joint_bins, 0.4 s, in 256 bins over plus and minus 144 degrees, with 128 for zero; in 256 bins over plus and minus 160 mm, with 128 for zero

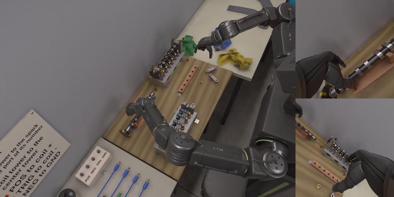R joints 140 67 -119 125 83 -75 62, 464 -259 271, -1 0 -100, 100 -9 -1, 49, tips 13 -3 105, 12 81 105, 6 36 62, -8 34 55, -18 32 50. L joints 103 22 -122 69 82 -43 53, 689 127 101, -1 0 -100, -100 7 1, 24, tips 12 -14 105, 13 -65 105, 5 -37 63, -8 -34 55, -17 -33 50. Torso joints 697. Base. Camera 275 560 1108, 33 -45 -83, -88 -46 -10

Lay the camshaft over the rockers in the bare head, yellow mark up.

128 128 128 128 128 128 128 157 128 128 128 128 128 128 128 128 128 128 128 128 128 128 128 126 127 128 127 127 129 129 77 128 128 128 128 128 128 128 128 128 128 128 128 128 128 128 128 128 128 128
